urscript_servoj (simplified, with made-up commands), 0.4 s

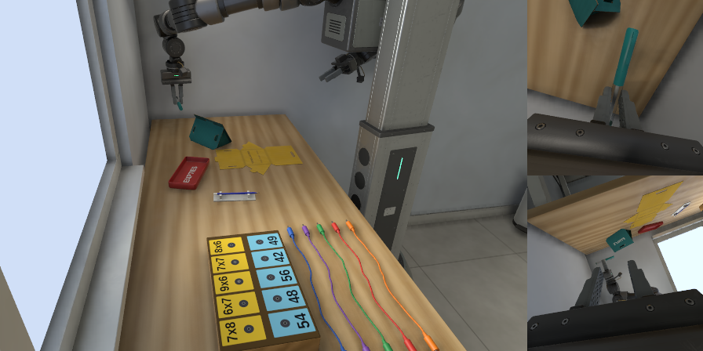R joints 28 28 -61 127 -49 -20 60, 287 53 957, -7 89 -45, -99 1 17, 40. L joints 45 70 -55 71 -77 -11 84, 417 632 867, 0 0 -100, 2 100 0, 13. Torso joints 818. Base. Camera -1033 811 1323, 82 -31 -48, -34 -94 3
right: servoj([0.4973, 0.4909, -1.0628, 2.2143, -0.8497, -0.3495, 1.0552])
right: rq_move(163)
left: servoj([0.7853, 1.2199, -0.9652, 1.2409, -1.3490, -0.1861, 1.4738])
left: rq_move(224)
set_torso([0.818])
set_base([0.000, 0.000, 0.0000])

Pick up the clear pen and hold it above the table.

right: servoj([0.4975, 0.4912, -1.0627, 2.2152, -0.8498, -0.3501, 1.0558])
left: servoj([0.8001, 1.2356, -0.9875, 1.2554, -1.3472, -0.1709, 1.4821])
left: rq_move(254)
set_base([0.000, 0.000, 0.0004])
